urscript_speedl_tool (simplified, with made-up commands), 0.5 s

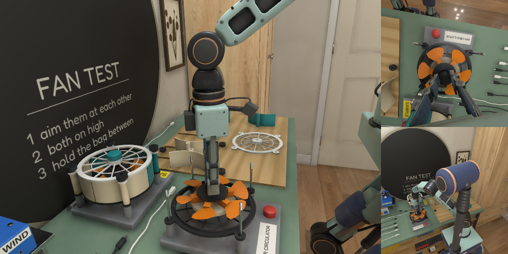R 28 313 478, 0 100 -1, 7 0 -100, 31. Base. Camera 442, -2 36 93, 100 6 0

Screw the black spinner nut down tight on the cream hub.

speedl(in_tool([0.001, 0.000, 0.000, 0.01, 0.01, 0.01]), a=5)
rq_move(176)
set_base([0.000, 0.000, 0.000])
